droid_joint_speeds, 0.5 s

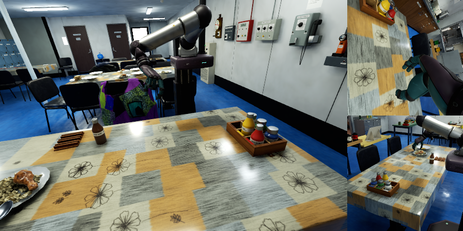R joints 5 72 -69 89 -71 -85 32, 526 -321 1022, 23 -26 -94, 71 71 -2, 60, tips 15 9 124, 24 84 125, 7 84 126, -10 40 66, -21 39 59. Torso joints 822. Base. Camera 1243 -358 1256, -88 16 -44, 21 98 -6

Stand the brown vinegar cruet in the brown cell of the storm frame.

[0.47, 0.12, 0.03, -0.37, 0.11, 0.18, 0.25, 0.37, 0.000, 0.000, 0.000, 0.000, 0.000, 0.000, 0.000, 0.000, 0.000, 0.000, 0.000, 0.000, 0.000, 0.000, 0.000, -0.002, 0.000, 0.000, 0.000]
